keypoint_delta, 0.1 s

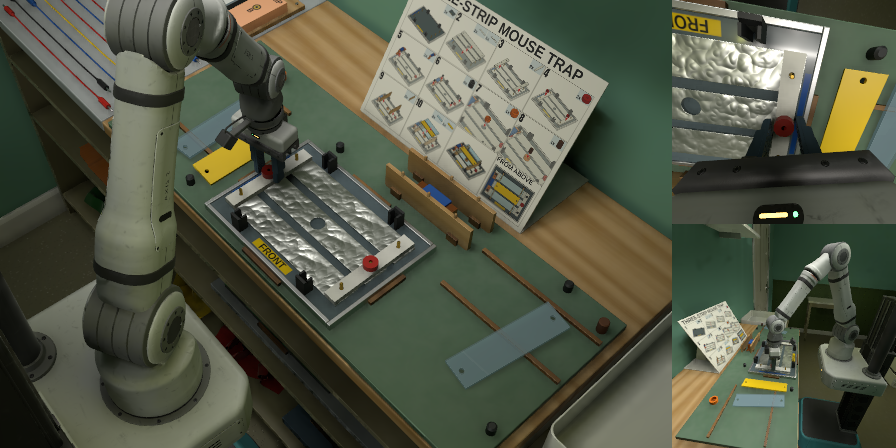R -129 1123 1034, 0 100 0, -82 0 58, 32. Base. Camera 1181, -1 78 63, 100 1 0

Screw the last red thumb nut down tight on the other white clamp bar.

R500500500484501511515501489 B500500500
